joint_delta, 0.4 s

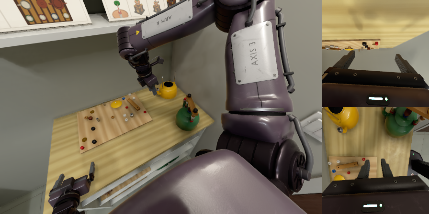R joints 139 24 -144 97 -71 31 54, 518 -272 272, 2 -26 -96, -100 -2 -2, 30. L joints -42 10 -3 132 0 -28 0, 427 203 85, 88 -9 -47, 16 98 9, 110. Torso joints 800. Base. Head -35 48. Camera 118 -46 649, 55 -38 -74, -57 -82 0

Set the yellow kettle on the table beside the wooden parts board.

R451572519494491377297500 L500500500499500501500500 B500500500 E501500
